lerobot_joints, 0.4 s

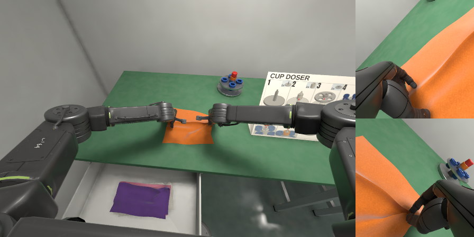R joints 85 32 -113 97 -139 59 -89, 569 -115 893, -1 1 -100, 100 -8 -1, 0, tips 14 35 102, 14 48 104, 6 38 53, -8 36 47, -18 35 43. L joints 70 28 -96 89 35 -60 75, 579 70 866, -1 0 -100, -100 8 1, 27, tips 13 -12 105, 13 -66 105, 5 -37 63, -8 -33 56, -18 -33 50. Torso joints 774. Base. Head 5 50. Camera 132 7 1440, 64 6 -77, 9 -100 0
{"right_j1.pos": 84.7, "right_j2.pos": 32.4, "right_j3.pos": -112.8, "right_j4.pos": 96.8, "right_j5.pos": -138.9, "right_j6.pos": 59.3, "right_j7.pos": -88.8, "right_grip.pos": 0, "right_thumb_x.pos": 13.8, "right_thumb_y.pos": 35.2, "right_thumb_z.pos": 102.3, "right_index_x.pos": 13.8, "right_index_y.pos": 47.9, "right_index_z.pos": 104.1, "right_middle_x.pos": 5.6, "right_middle_y.pos": 37.9, "right_middle_z.pos": 52.5, "right_ring_x.pos": -8.2, "right_ring_y.pos": 35.6, "right_ring_z.pos": 47.0, "right_little_x.pos": -18.3, "right_little_y.pos": 35.0, "right_little_z.pos": 42.9, "left_j1.pos": 69.8, "left_j2.pos": 27.9, "left_j3.pos": -96.3, "left_j4.pos": 88.7, "left_j5.pos": 35.1, "left_j6.pos": -59.6, "left_j7.pos": 74.5, "left_grip.pos": 34, "left_thumb_x.pos": 12.8, "left_thumb_y.pos": -11.9, "left_thumb_z.pos": 104.6, "left_index_x.pos": 12.6, "left_index_y.pos": -66.4, "left_index_z.pos": 105.5, "left_middle_x.pos": 5.4, "left_middle_y.pos": -36.7, "left_middle_z.pos": 62.6, "left_ring_x.pos": -8.5, "left_ring_y.pos": -33.4, "left_ring_z.pos": 55.5, "left_little_x.pos": -17.8, "left_little_y.pos": -32.9, "left_little_z.pos": 50.2, "t1.pos": 774.2, "forward.pos": 0.0, "left.pos": 0.0, "turn_left.pos": 0.0, "pan.pos": 5.0, "tilt.pos": 50.0}

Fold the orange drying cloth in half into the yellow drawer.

{"right_j1.pos": 84.7, "right_j2.pos": 32.4, "right_j3.pos": -112.8, "right_j4.pos": 96.8, "right_j5.pos": -138.9, "right_j6.pos": 59.3, "right_j7.pos": -88.8, "right_grip.pos": 0, "right_thumb_x.pos": 14.9, "right_thumb_y.pos": 47.8, "right_thumb_z.pos": 97.0, "right_index_x.pos": 16.0, "right_index_y.pos": 34.9, "right_index_z.pos": 98.7, "right_middle_x.pos": 5.6, "right_middle_y.pos": 38.0, "right_middle_z.pos": 52.4, "right_ring_x.pos": -8.3, "right_ring_y.pos": 35.0, "right_ring_z.pos": 47.6, "right_little_x.pos": -17.9, "right_little_y.pos": 34.3, "right_little_z.pos": 43.1, "left_j1.pos": 69.4, "left_j2.pos": 27.8, "left_j3.pos": -96.4, "left_j4.pos": 88.4, "left_j5.pos": 34.7, "left_j6.pos": -59.3, "left_j7.pos": 74.7, "left_grip.pos": 34, "left_thumb_x.pos": 12.9, "left_thumb_y.pos": -11.4, "left_thumb_z.pos": 104.6, "left_index_x.pos": 12.5, "left_index_y.pos": -66.7, "left_index_z.pos": 105.5, "left_middle_x.pos": 4.9, "left_middle_y.pos": -36.7, "left_middle_z.pos": 62.5, "left_ring_x.pos": -9.0, "left_ring_y.pos": -33.5, "left_ring_z.pos": 55.5, "left_little_x.pos": -17.2, "left_little_y.pos": -32.9, "left_little_z.pos": 50.3, "t1.pos": 774.2, "forward.pos": 0.2, "left.pos": -0.1, "turn_left.pos": 0.0, "pan.pos": 5.1, "tilt.pos": 50.0}
